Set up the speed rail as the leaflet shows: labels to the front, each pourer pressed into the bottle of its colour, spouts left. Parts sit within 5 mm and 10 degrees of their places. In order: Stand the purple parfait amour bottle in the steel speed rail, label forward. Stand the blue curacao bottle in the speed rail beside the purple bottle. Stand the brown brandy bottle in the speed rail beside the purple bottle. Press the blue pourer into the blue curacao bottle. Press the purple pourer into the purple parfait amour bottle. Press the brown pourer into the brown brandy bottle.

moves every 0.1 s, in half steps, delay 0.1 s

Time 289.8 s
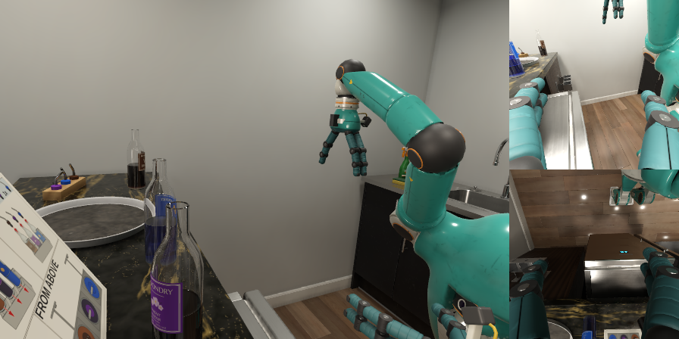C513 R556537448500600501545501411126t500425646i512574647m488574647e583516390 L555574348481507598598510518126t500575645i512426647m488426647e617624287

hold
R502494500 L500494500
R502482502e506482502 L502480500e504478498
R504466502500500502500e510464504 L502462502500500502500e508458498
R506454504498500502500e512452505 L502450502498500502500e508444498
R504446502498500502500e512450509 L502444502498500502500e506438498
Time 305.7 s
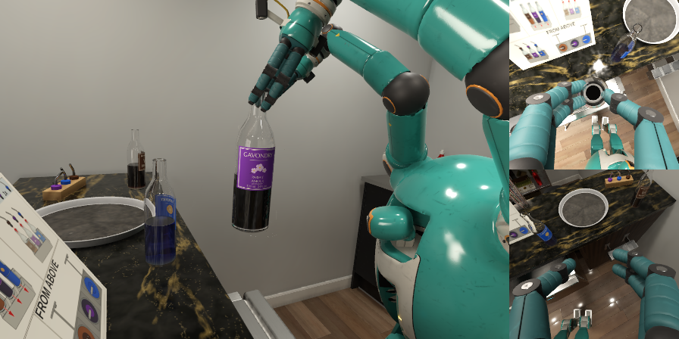C513 R508495476432573498498500600050t500466646i512533647m488533647e580491423 L499499377454589499497500600019t500519644i512482646m488483646e563489328

B511478495
B512476494
B513474493
B514472493
B515469492
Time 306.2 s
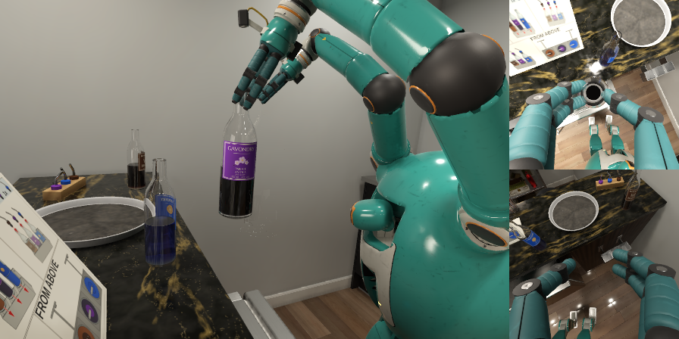C513 R501496492432573500500500600050t500466646i512533647m488533647e573491435 L490500393454589500500500600019t500519644i512482646m488483646e555489341

B516468492
B517467492
B517465492
B518464491
B518463491
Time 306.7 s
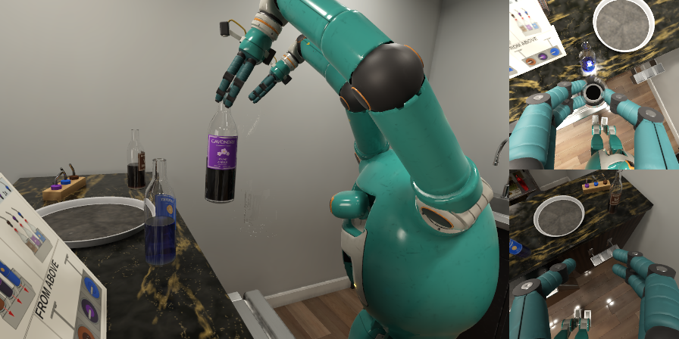C513 R494496514432573502503500600050t500466646i512533647m488533647e565491455 L480500415454589502503500600019t500519644i512482646m488483646e543489361

B519462491
B519461490
B520461490
B520461490
B520460490
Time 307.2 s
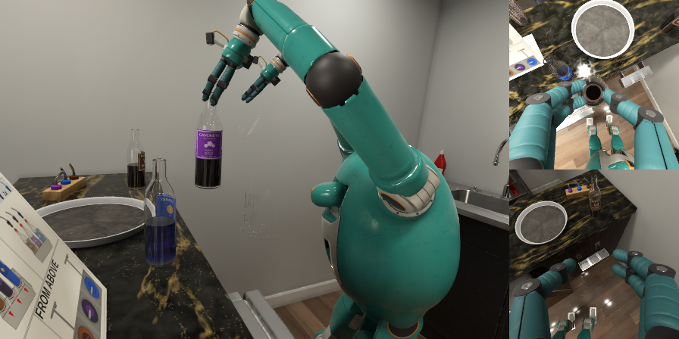C513 R487496539432573504507500600050t500466646i512533647m488533647e555491477 L469500442454589503506500600019t500519644i512482646m488483646e530489385

B519460490
B520460491
B520461491
B519462490
B518462490
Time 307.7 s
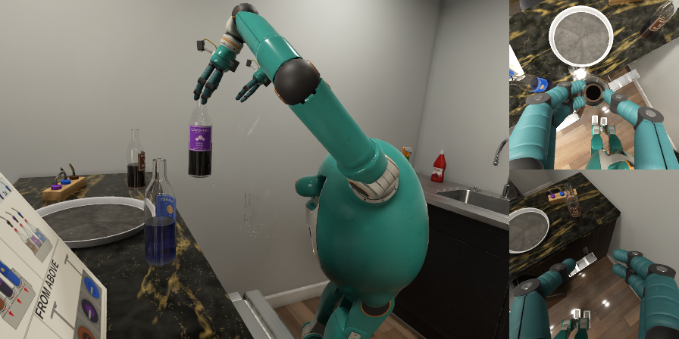C513 R480496566432573507510500599050t500466646i512533647m488533647e546491501 L458500469454589505510500599019t500519644i512482646m488483646e518489409

B518463491
B518464492
B518466492
B517467492
B515469492
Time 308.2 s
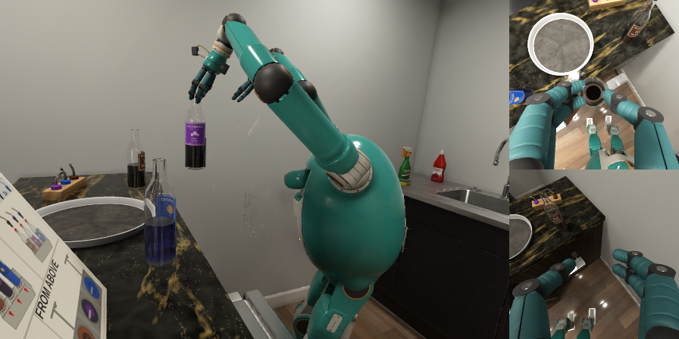C513 R475496588433573509513500599050t500466646i512533647m488533647e538491524 L450500492455589506513500599019t500519644i512482646m488483646e507489433

B514470492
B514472493
B513474494
B512477494
B511479495
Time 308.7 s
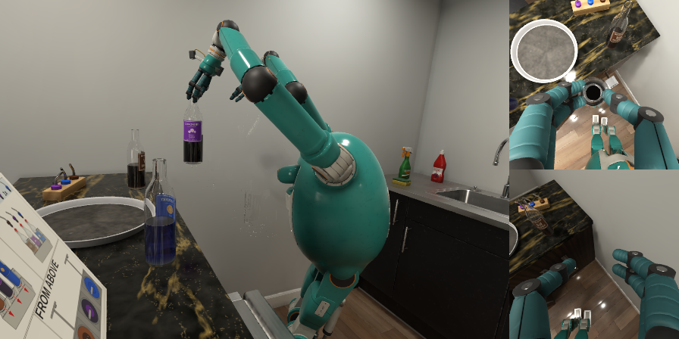C513 R471496609433573511516500599050t500466646i512533647m488533647e533491542 L444500514455589508516500599019t500519644i512482646m488483646e499489452

B510481495
B508484496
B507486497
B506488497
B504491498
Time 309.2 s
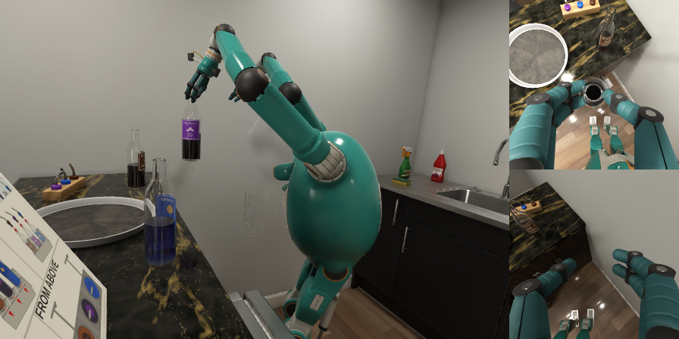C513 R469496621433573512518500598050t500466646i512533647m488533647e529491553 L440500525455589508518500598019t500519644i512482646m488483646e494489463

B503494498
hold
hold
hold
hold
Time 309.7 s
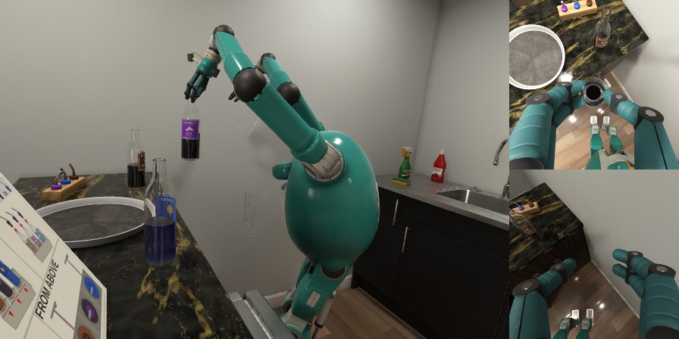C513 R469496623433573512518500598050t500466646i512533647m488533647e528491556 L439500528455589509518500598019t500519644i512482646m488483646e493489467

hold
hold
hold
hold
E501500
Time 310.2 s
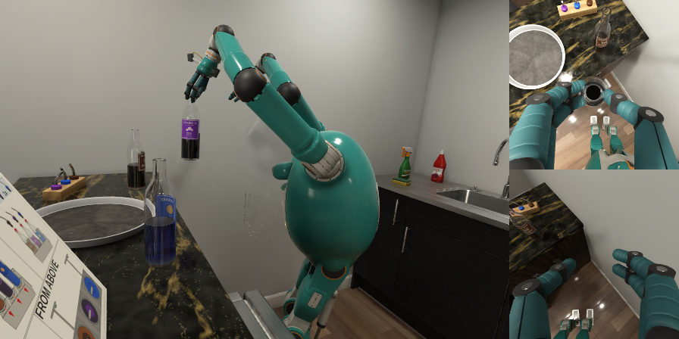C513 R469496623433573512518500598050t500466646i512533647m488533647e528491556 L439500528455589509518500598019t500519644i512482646m488483646e493489467

E515507
E543521
E577538
E606552
E622560
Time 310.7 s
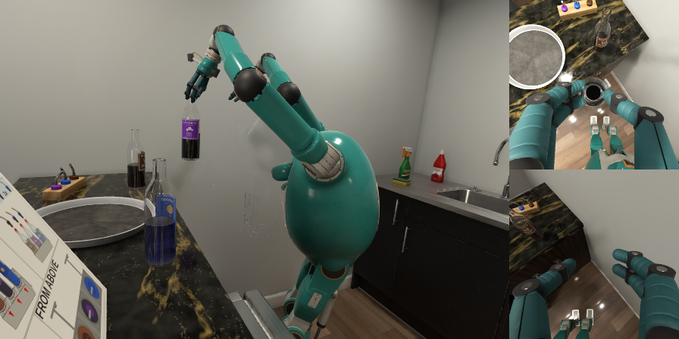C513 R469496623433573512518500598050t500466646i512533647m488533647e528491556 L439500528455589509518500598019t500519644i512482646m488483646e493489467

E622560
E605552
E574537
Li500527487
hold
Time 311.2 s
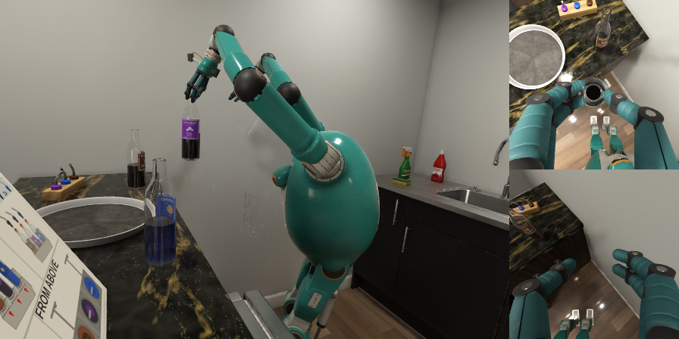C513 R469496623433573512518500598050t500466646i512533647m488533647e528491556 L439500528455589509518500598019t500519644i512482646m488483646e493489467

hold
hold
hold
hold
hold
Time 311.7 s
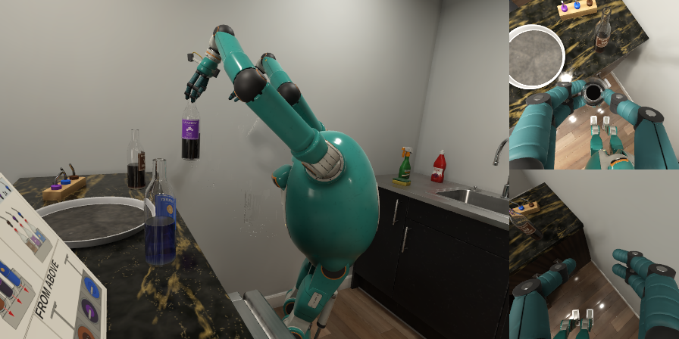C513 R469496623433573512518500598050t500466646i512533647m488533647e528491556 L439500528455589509518500598019t500519644i512482646m488483646e493489467

L503528506500484500500
L506560515500468500500
L508584521500458500500
L507594523502452500500
L509600523502448500500
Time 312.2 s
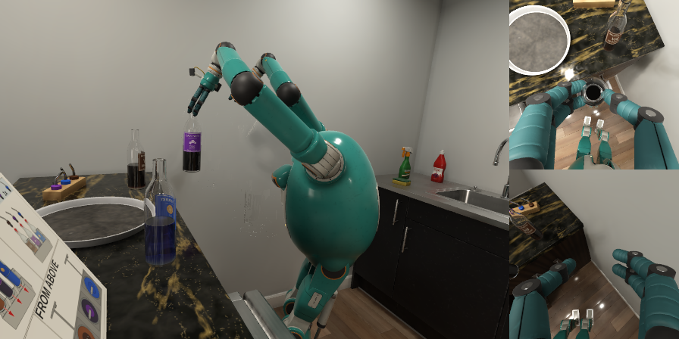C513 R469496623433573512518500598050t500466646i512533647m488533647e528491556 L440514531454589497493500600019t500519644i512482646m488483646e491491467

L509602523500446500500
L509602523500448498500e483508542
L507602525502448498500e488502547
L507598523502446500500e482514552
L507598523500446500500e475528556
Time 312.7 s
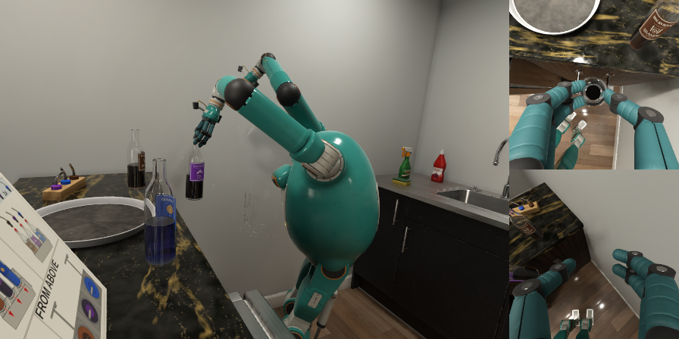C513 R469496623433573512518500598050t500466646i512533647m488533647e528491556 L443543537461589476446500584019t500519644i512482646m488483646e485495477

L507602523500448500500e473536557
L506600521500448500500e473542555
L504596519502448500500e476548552
L500592514502448500500e479550546
L496584504504448500500e480550534
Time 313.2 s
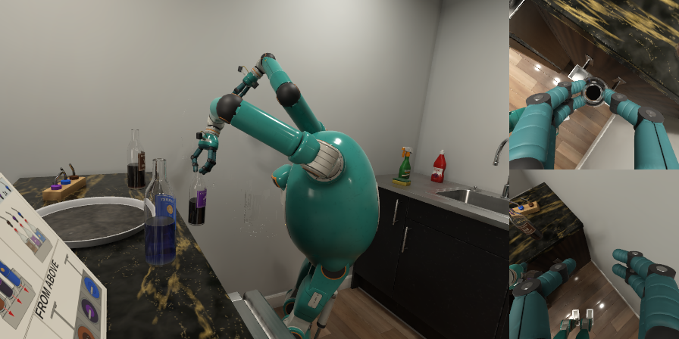C513 R469496623433573512518500598050t500466646i512533647m488533647e528491556 L444572542478589460412500548019t500519644i512482646m488483646e477506492

L489580491504448498500e480552518
L482570482504448498500e483548506
L479560475504450500500e486544498
L479548473504458500500e489536493
L482532478506468501500e493524489
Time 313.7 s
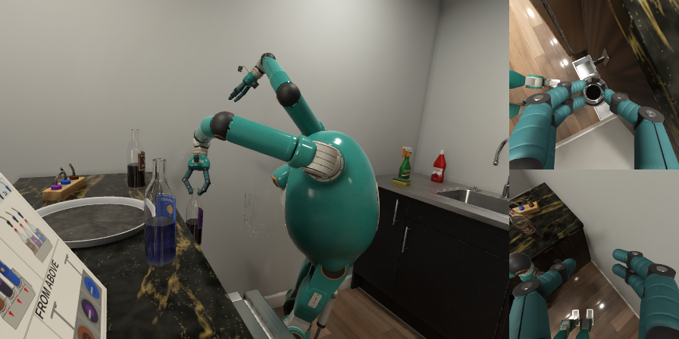C513 R469496623433573512518500598050t500466646i512533647m488533647e528491556 L441592538499590457400500502019t500519644i512482646m488483646e472520497

L491516489504482500500e497512494
Le498502500
hold
hold
L500494500
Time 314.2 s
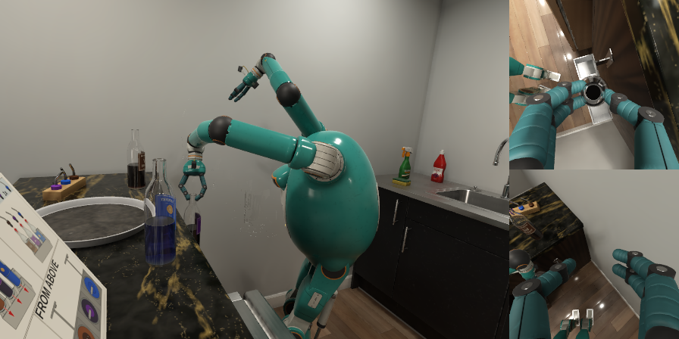C513 R469496623433573512518500598050t500466646i512533647m488533647e528491556 L439596536504591459400500490019t500519644i512482646m488483646e471524496

hold
L500498502498498498500
L498500504496492498500
L495500505496488498500
L493500505496486498500
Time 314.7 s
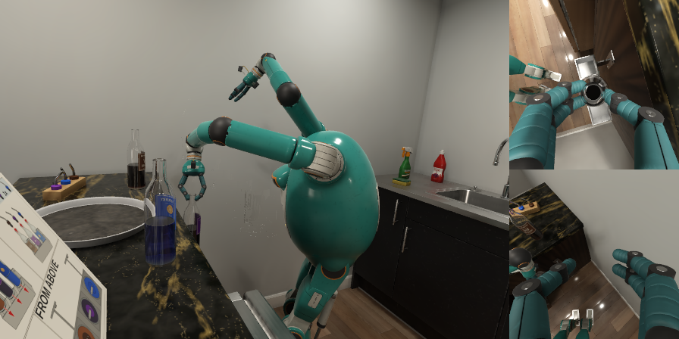C513 R469496623433573512518500598050t500466646i512533647m488533647e528491556 L439597536506590458401501486019t500519644i512482646m488483646e471525497

L496500504496490498500
L500498502
L500500502
L500506500500500500500
L500512500
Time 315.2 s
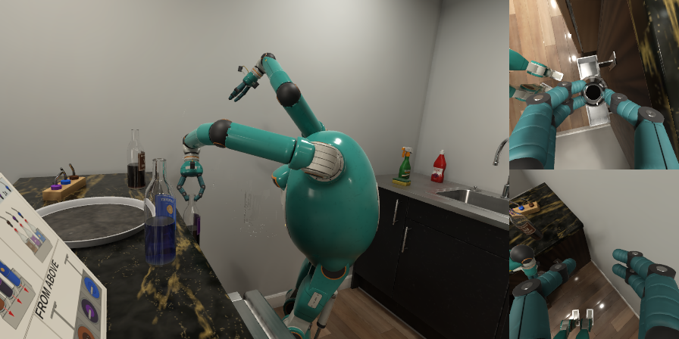C513 R469496623433573512518500598050t500466646i512533647m488533647e528491556 L438598537510589457402502481019t500519644i512482646m488483646e471527501

L500514500
L500508502
hold
hold
L502496500
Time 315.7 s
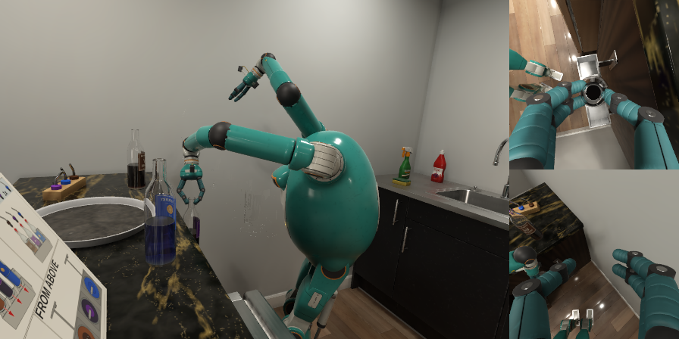C513 R469496623433573512518500598050t500466646i512533647m488533647e528491556 L438601536510589457402502481019t500519644i512482646m488483646e471529501

hold
hold
L500518502
L500542502
L500552500
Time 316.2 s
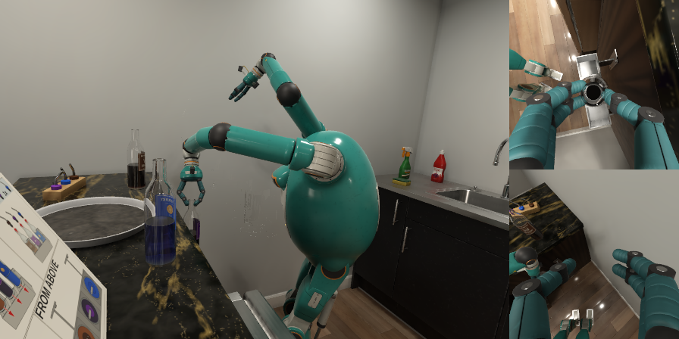C513 R469496623433573512518500598050t500466646i512533647m488533647e528491556 L438604537510589457402502481019t500519644i512482646m488483646e471530501

L498544500500498500500
L500534500
L502524502
L500518502
L498516500
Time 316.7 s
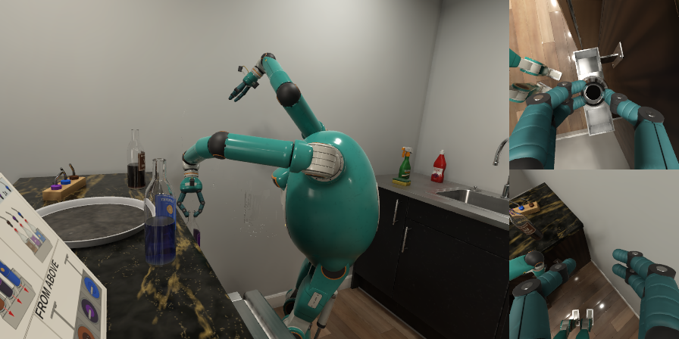C513 R469496623433573512518500598050t500466646i512533647m488533647e528491556 L438615537511589457402502480019t500519644i512482646m488483646e470537503

L500508500
hold
hold
hold
L500504500t500476489i500521491m500519492
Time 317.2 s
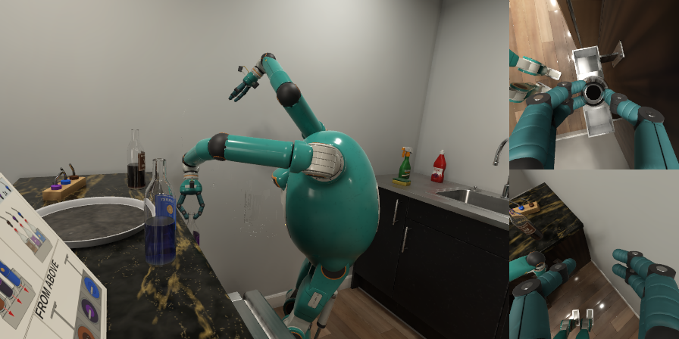C513 R469496623433573512518500598050t500466646i512533647m488533647e528491556 L438617536511589457402502480019t500519644i512482646m488483646e470538503

Lt500492497i500507498m500507498
L502502500t500501500i500499500m500499500
Lt500502500i500498500m500498500
Lt500502500i500497500m500496500
Lt500503500i500496500m500496500
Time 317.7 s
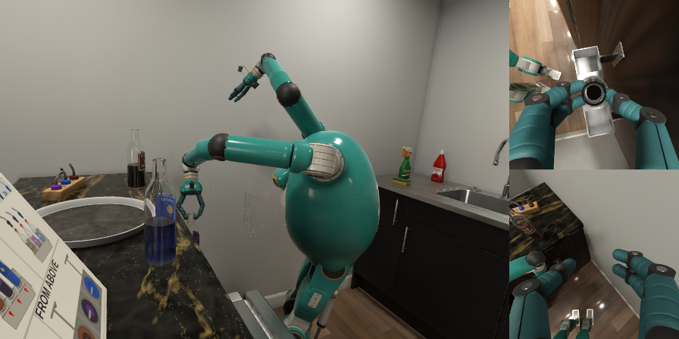C513 R469496623433574512518500598050t500466646i512533647m488533647e528491556 L438617536511589457402502480024t500522645i512480646m488482646e470538503

Lt500506500i500493500m500492500
Lt500507500
Li500496500
Lt500501500
L500496502t500504500i500495500m500494500
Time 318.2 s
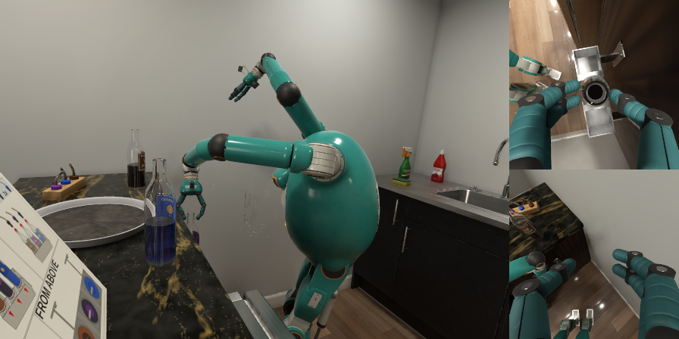C513 R469496623433573512518500598050t500466646i512533647m488533647e528491556 L438617537511589457402502480039t500529645i512473646m488474646e470539503

L501474510t500505500i500494500m500494500
L504448519500502500500
L510428515500508500500
L516420500500516498500
L523420462498530498500
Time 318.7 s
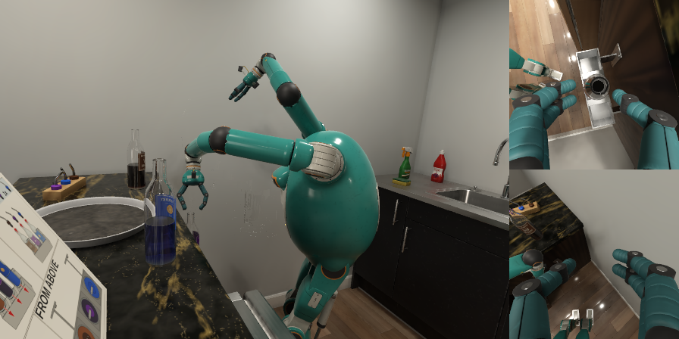C513 R469496623433573512518500598050t500466646i512533647m488533647e528491556 L439605539509589456401502484050t500534645i512467646m488468646e471533504

L529424427498544496500
L531426411499550494500
L531426409497552494500
L531428411496552496500e536438397
L529430409496548496500
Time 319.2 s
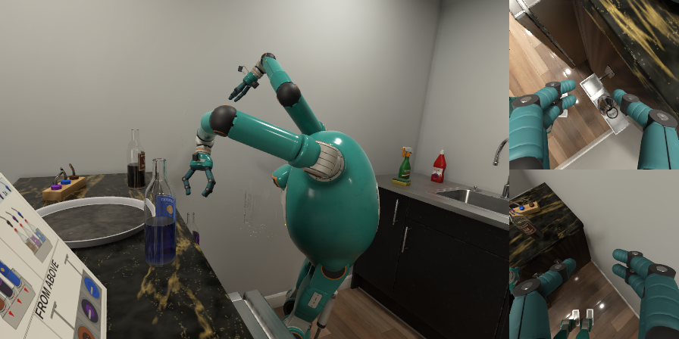C513 R469496623433573512518500598050t500466646i512533647m488533647e528491556 L447585519493589455404506527050t500534645i512467646m488468646e474515480

L525430406496544498500
L521432404496540498500
L518434401496532500500
L514436401496526500500
L510438400496522502500
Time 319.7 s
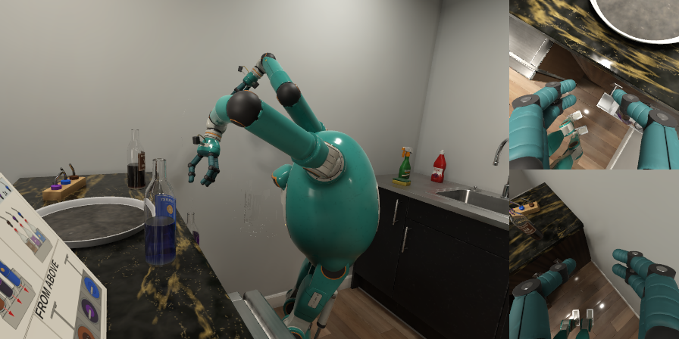C513 R469496623433573512518500598050t500466646i512533647m488533647e528491556 L452566493477588458421508560050t500534645i512467646m488468646e490505450

L506440398496518504500
L500442395497512506500
L498446395497506508500
L496446395497502508500
L494446397497502508500
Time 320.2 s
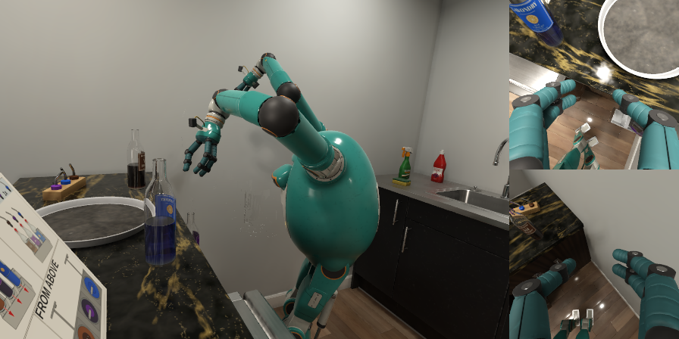C513 R469496623433573512518500598050t500466646i512533647m488533647e529491556 L453550465468586460428506570050t500534645i512467646m488468646e511507427

L494448397497502510500
L494448395497500510500
L494448393499500508500
L494450395499500508500
L494452393497500506500
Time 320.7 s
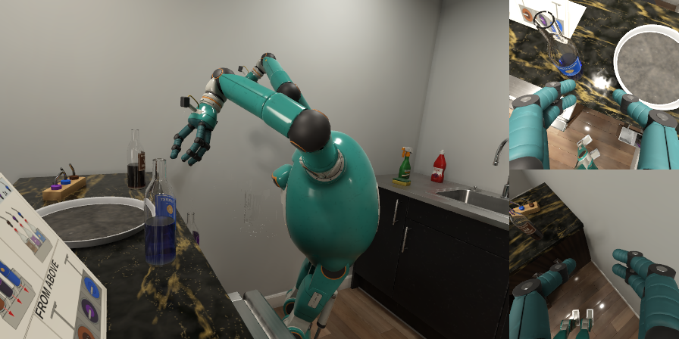C513 R469496623433573512518500598050t500466646i512533647m488533647e529491556 L451535436461583460429501570050t500534645i512467646m488468646e527514417

L496454395498500504500
L498462411
L500474434
L500486464
hold
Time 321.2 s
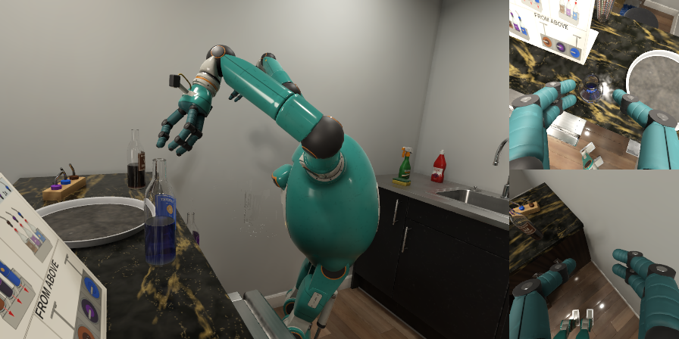C513 R469496623433573512518500598050t500466646i512533647m488533647e529491556 L451525412460582460429500571050t500534645i512467646m488468646e534517414

hold
hold
L495518495
L489538491498500502500t500497500i500504500m500503500
L485546488t500496500i500505500m500504500
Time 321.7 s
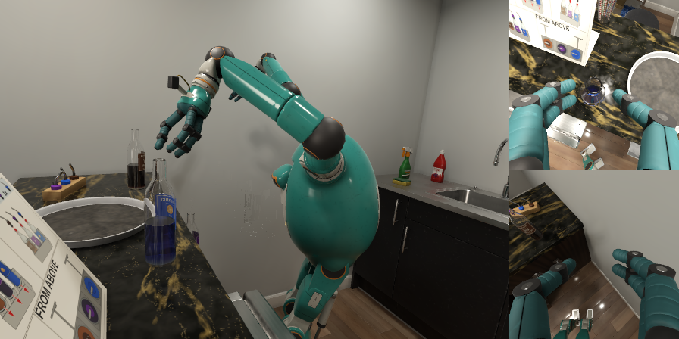C513 R469496623433573512518500598050t500466646i512533647m488533647e529491556 L450528411459582459429500570050t500534645i512467646m488468646e535517414

L485544488
L489536489t500500501i500501500m500500501
L493524493t500491498i500507498m500506499
L496512498t500498500i500501500m500502500
Lt500491498i500507499m500507499
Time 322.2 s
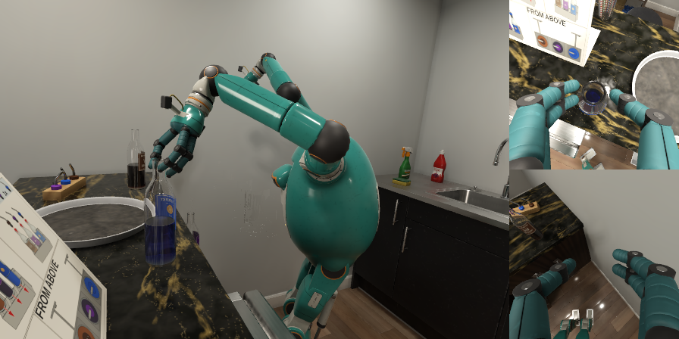C513 R469496623433573512518500598050t500466646i512533647m488533647e529491556 L447537408459581458429500570037t500528645i512474646m488473646e537519413

L500500500t500502501i500498501m500499501
Lt500498501i500502501m500502501
Lt500498502i500503501m500504501
Lm500505500
Lt500495500i500505500m500506500
Lt500494500i500505500m500506500
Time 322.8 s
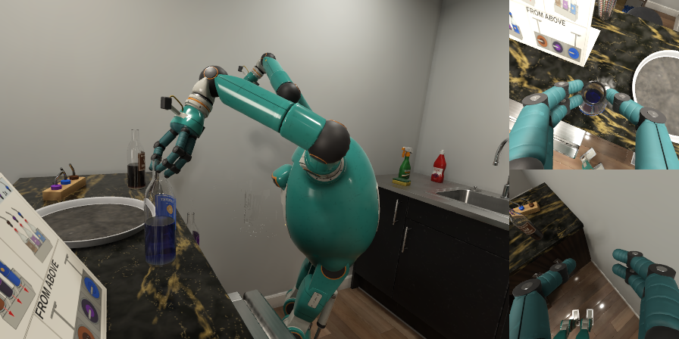C513 R469496623433573512518500598050t500466646i512533647m488533647e529491556 L447537408459581458429500570028t500523646i512478647m488478647e537519413

Lt500494500i500505500m500502500
Lt500499500i500505500m500500499
Lt500492497i500505498m500507498
Lt500479491i500515494m500518494
Lt500473487i500519492m500522492
hold
Lt500475488
hold
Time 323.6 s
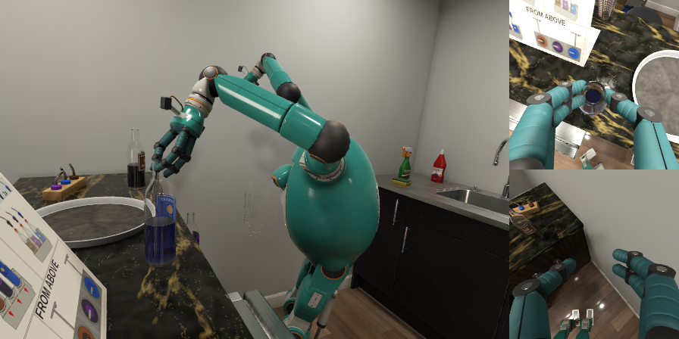C513 R469496623433573512518500598050t500466646i512533647m488533647e528491556 L447537408459581458429500570021t500519645i512482646m488481647e537519413

hold
L500470504
L500444514502502500500
L500432548502510502500t500474487i500520491m500522491
L502434585500520502500t500471485i500522490m500524490
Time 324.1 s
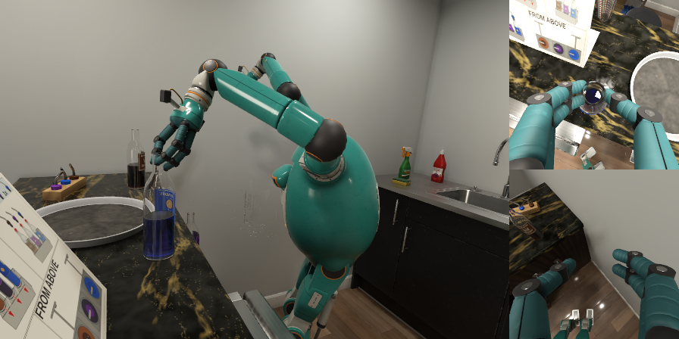C513 R469496623433573512518500598050t500466646i512533647m488533647e529491556 L447532409459582459429500571020t500519645i512482646m488481647e535518413

L502440605498524500500t500468482i500524489m500527488
L501450613500526500500t500467481i500525489m500528488
L501456611500526500500
L501456611500526500500i500526488e467468526
L501456611500526500500
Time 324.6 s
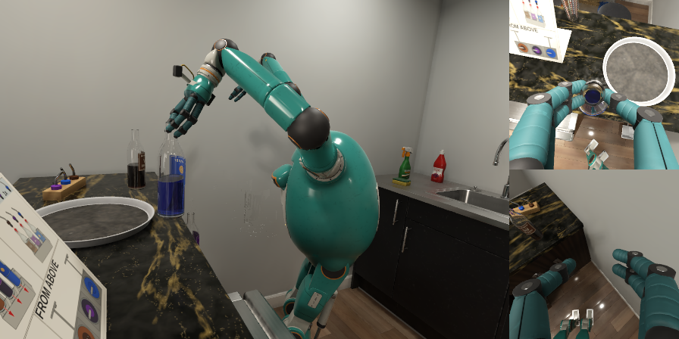C513 R469496623433573512518500598050t500466646i512533647m488533647e529491556 L447518437451581469446500584020t500518645i512482647m488481647e526512418

L501456611500526502500
L499464613500526500500
L499474615500524500500
L498486617500522500500
L497498616502518500500
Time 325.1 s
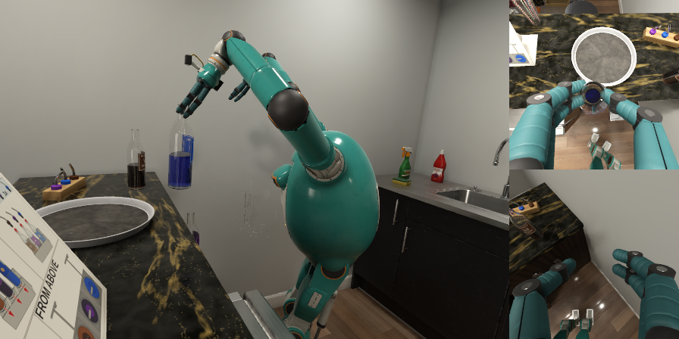C513 R469496623433573512518500598050t500466646i512533647m488533647e529491556 L446509464445581480466500594020t500518645i512482647m488481647e515502428

L495514614502514500500e460478548
L493528614500512500500e462476550
L493540610500508500500
L494550606502506502500
L492556602502506502500
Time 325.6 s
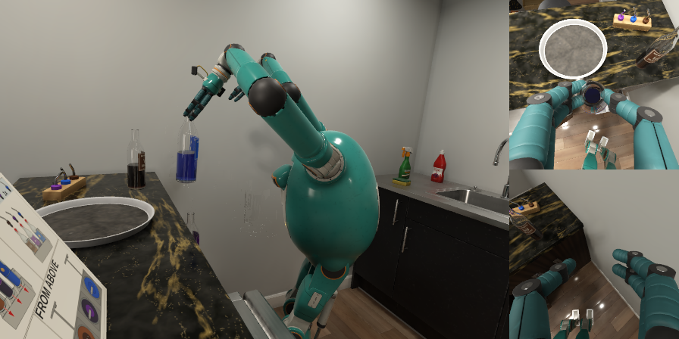C513 R469495623433573512518500598050t500466646i512533647m488533647e529491556 L444514499443581488480500598020t500518645i512482647m488480647e503496442

L490558600500504500500
L490558602500504500500
L492558602502504500500e459500574
L492556600502504500500t500469483i500527487m500529487e463502576
L493558598500504500500e462510580
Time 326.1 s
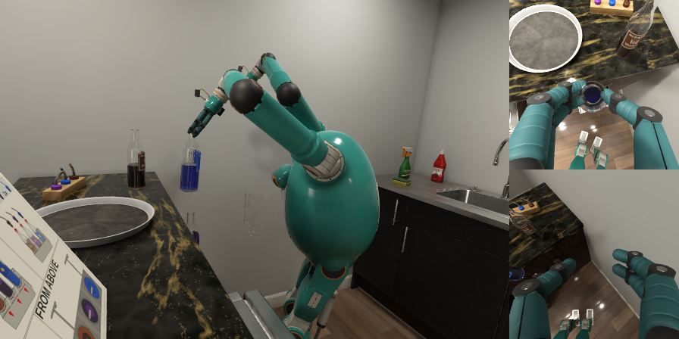C513 R469496623433573512518500598050t500466646i512533647m488533647e528491556 L441531527443581491484500599020t500518645i512482647m488481647e490496460

L489568591500504500500e463522578
L488576583e468528571
L484590565502502498500e469536557
L481600546e471544543
L479596526500502498500
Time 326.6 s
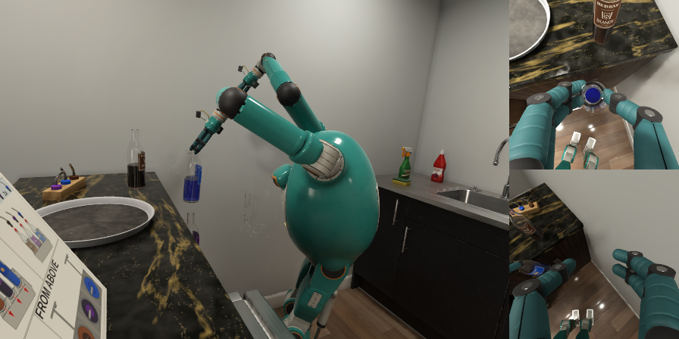C513 R469495623433573512518500598050t500466646i512533647m488533647e529491556 L438549549443582492487500599020t500518645i512482647m488481647e480503481

L482586514
L483584508500502498500
L483582506
L483580506502500498500
L485580508502500496500
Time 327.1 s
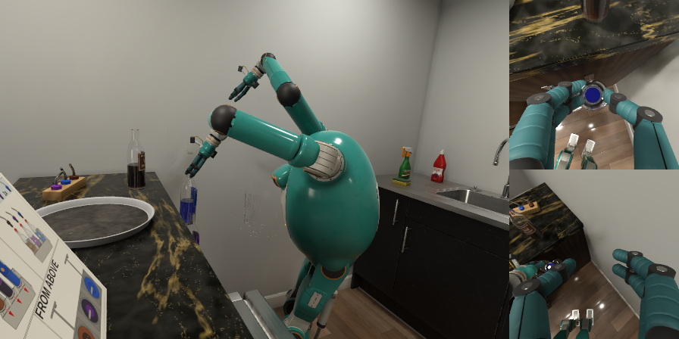C513 R469496623433573512518500598050t500466646i512533647m488533647e529491556 L432578555445583493488500599020t500518645i512482646m488481647e474516486

L485572506
L489560505
L494532503500500500500
L500508502
hold
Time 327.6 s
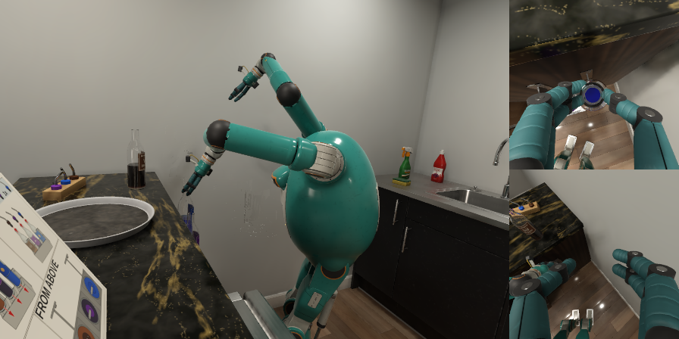C513 R469496623433573512518500598050t500466646i512533647m488533647e529491556 L429596557447584493488500599019t500518645i512482646m488481647e471527489

hold
hold
hold
L502502504494494499500
L503508508490488499500
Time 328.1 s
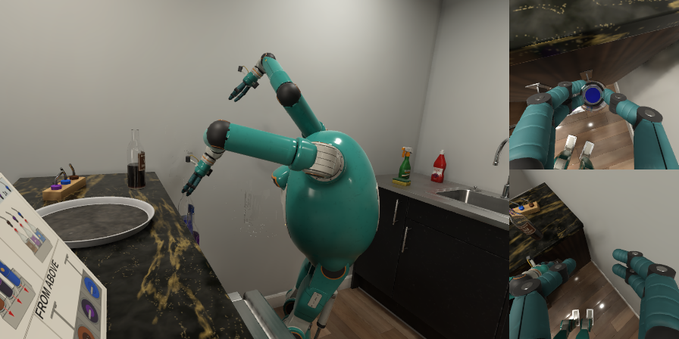C513 R469496623433573512518500598050t500466646i512533647m488533647e529491556 L429596557447584494488500599020t500518645i512482646m488481647e471527489

L505506507
L504500502498496500500
L502502498
L500510498500500500500
L500514500
